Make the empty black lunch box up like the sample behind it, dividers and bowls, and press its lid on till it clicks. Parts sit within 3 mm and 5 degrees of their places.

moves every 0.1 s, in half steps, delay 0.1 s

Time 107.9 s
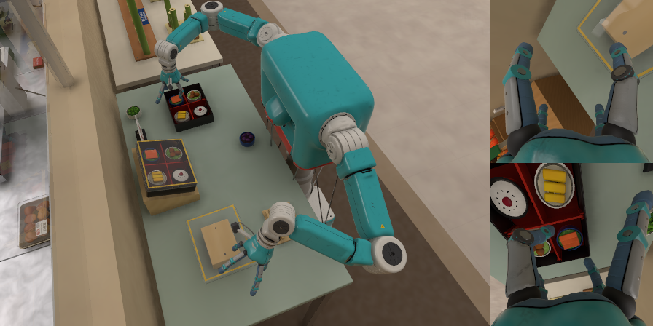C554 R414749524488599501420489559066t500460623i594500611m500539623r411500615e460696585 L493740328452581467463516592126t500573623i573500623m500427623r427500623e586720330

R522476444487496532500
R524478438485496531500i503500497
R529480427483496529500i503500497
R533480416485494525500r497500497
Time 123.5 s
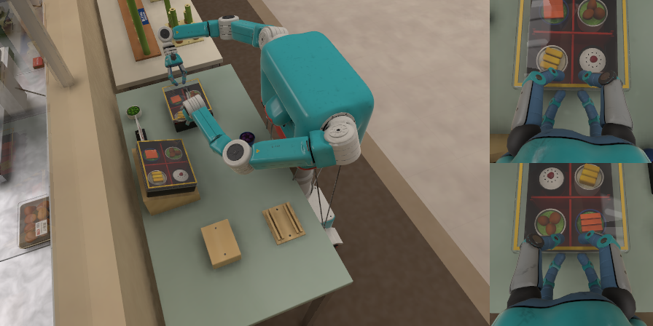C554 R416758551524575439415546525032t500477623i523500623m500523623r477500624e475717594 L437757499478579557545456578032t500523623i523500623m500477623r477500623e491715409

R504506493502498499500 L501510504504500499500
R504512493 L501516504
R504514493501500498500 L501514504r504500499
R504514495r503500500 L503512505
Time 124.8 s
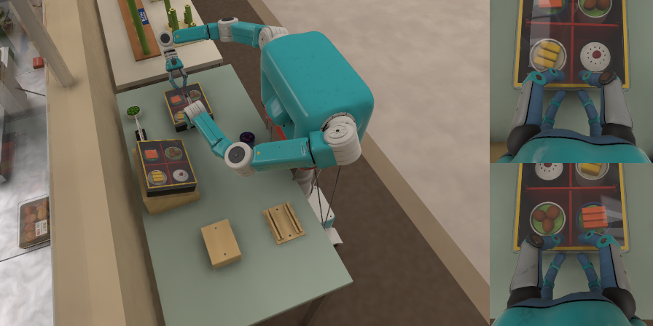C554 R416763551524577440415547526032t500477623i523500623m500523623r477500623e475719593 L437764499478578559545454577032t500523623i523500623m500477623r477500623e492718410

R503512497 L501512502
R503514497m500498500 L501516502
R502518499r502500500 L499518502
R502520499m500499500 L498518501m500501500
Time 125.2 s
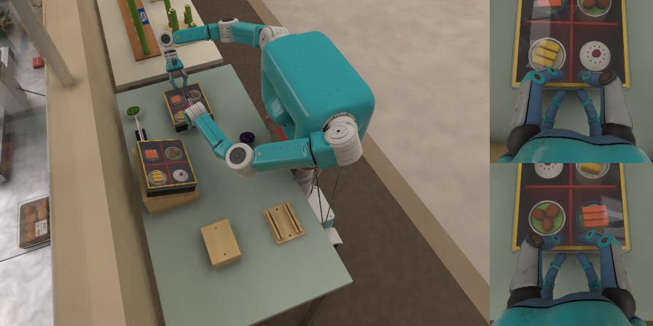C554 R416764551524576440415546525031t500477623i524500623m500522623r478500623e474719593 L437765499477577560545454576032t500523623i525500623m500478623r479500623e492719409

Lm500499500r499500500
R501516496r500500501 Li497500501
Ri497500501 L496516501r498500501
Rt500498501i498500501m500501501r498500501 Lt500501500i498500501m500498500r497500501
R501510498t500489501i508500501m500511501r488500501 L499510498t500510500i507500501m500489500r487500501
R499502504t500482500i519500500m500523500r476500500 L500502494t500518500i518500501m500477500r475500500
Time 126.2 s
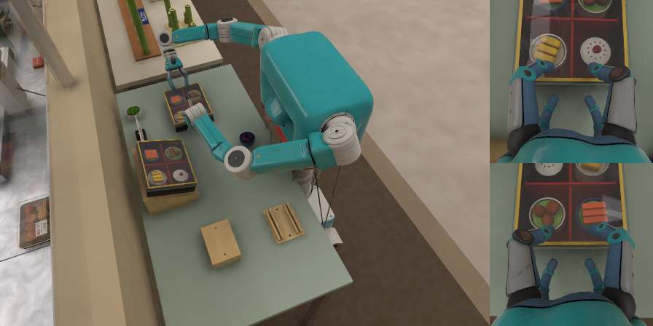C554 R415762554525576440415547525071t500459623i545500623m500544623r455500623e474717593 L438762496478577559545454577069t500541623i545500624m500459623r456500623e491718404

R505438520 L517438478i497500500
R520434524 L529436473i498500500
R541434531 L545436465
R558434536 L562438459i499500500
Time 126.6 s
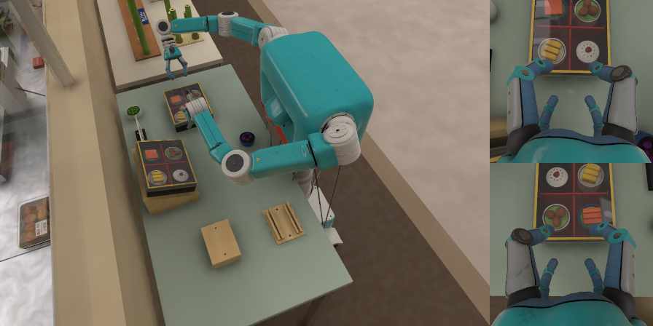C554 R416751558525576440415547525070t500459623i543500623m500542623r458500623e475712596 L442751491478578559545454577070t500542623i543500623m500458623r458500623e490714397

R565438535 L567442457e508490436
R561444532 L562446459
R549456525 L549458468
R535470516 L533470478500502500500
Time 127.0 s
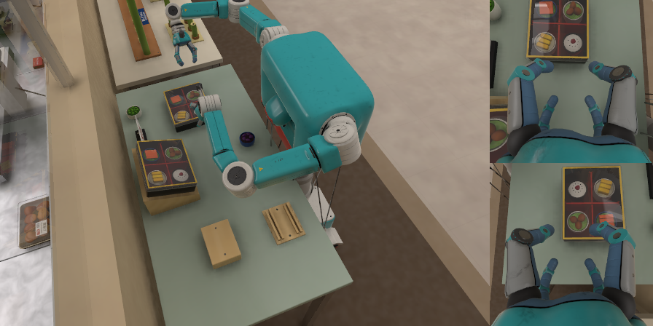C554 R429738565524576440415547525069t500459623i542500623m500542623r458500623e488701606 L455738482478577559545454577070t500542623i542500623m500458623r458500623e491710384

R518484509 L518482489
R507492504
L502498501
hold
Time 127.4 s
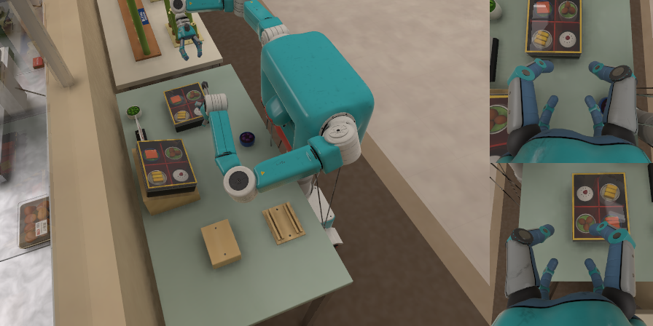C554 R434734567525576440415547525069t500459623i542500623m500542623r458500623e492697608 L459734479478577559545454576070t500542623i542500623m500458623r458500623e492709380

hold
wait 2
R501500502
hold
R502498501
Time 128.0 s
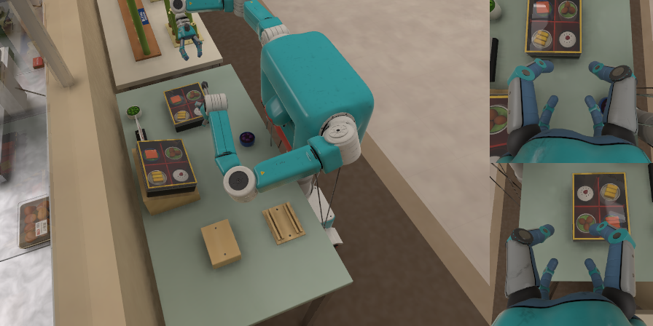C554 R434734568525576440415547525069t500459623i542500623m500542623r458500623e492697608 L459735479478577559545454576070t500542623i542500623m500458623r458500623e492709380

hold
hold
hold
hold
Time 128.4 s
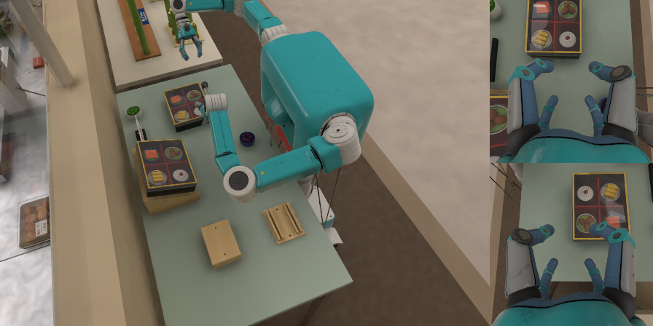C554 R434734568525576440415547525069t500459623i542500623m500542623r458500623e492697608 L459735479478577559545454576070t500542623i542500623m500458623r458500623e492709380

hold
hold
hold
hold
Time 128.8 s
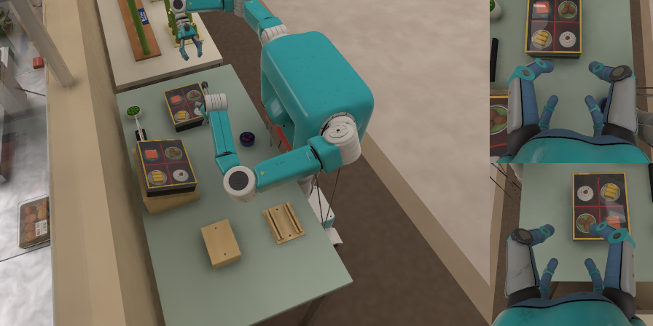C554 R434734568525576440415547525069t500459623i542500623m500542623r458500623e492697608 L459735479478577559545454576070t500542623i542500623m500458623r458500623e492709380

done
